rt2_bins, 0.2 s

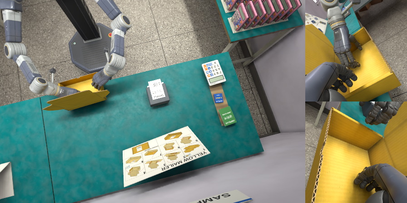R 626 -61 797, 1 0 -100, 40 92 0, 70, tips 15 4 124, 21 88 125, 5 88 125, -13 90 122, -28 91 108. L 610 138 886, 0 -3 -100, -16 99 -3, 69, tips 15 -8 124, 20 -95 125, 4 -89 126, -12 -84 122, -27 -88 110. Base. Camera 1005 338 1937, -19 4 -98, 25 97 0

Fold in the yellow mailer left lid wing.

0 128 128 128 128 128 128 72 128 128 128 128 128 128 128 128 128 128 128 128 128 128 128 126 135 140 123 126 150 64 128 128 128 128 133 128 128 132 128 127 127 127 128 126 127 128 128 128
